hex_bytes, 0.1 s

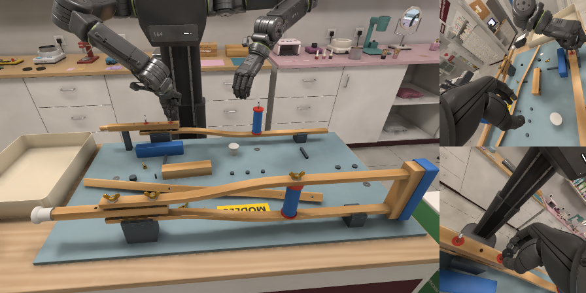R -189 391 808, 0 100 1, 19 -1 98, 15, tips 13 25 104, 20 54 105, 5 53 105, -9 36 47, -18 35 43. L 70 288 738, -1 100 0, 65 1 76, 31, tips 13 -17 105, 18 -61 105, 4 -61 106, -10 -61 103, -23 -63 92. Base. Camera 551, -1 55 83, 100 1 0

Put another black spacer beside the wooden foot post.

8047FA849800800800FFB8008008008008008008008008008008008008008008008008008008008008009C5800800800800800800800800800800800800800800800800800800
